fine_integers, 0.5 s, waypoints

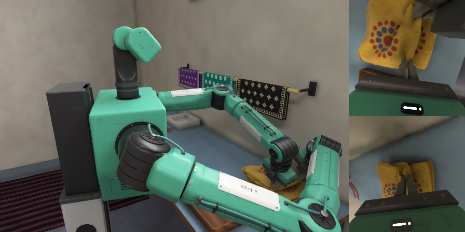R 708 -56 98, 6 51 -86, 22 -84 -49, 7. L 587 -75 89, 20 33 -92, 24 -93 -28, 8. Base. Camera 45 -747 637, 20 93 -31, 98 -22 -3
70753,-5629,9762,-25964,-2659,-1501,681,58744,-7476,8858,-27948,-2951,-3341,775,0,0,0

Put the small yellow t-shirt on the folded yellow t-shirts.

71804,-7302,12956,-25061,-2464,-1273,636,59400,-9138,12211,-27987,-2957,-3305,710,7,-35,-1
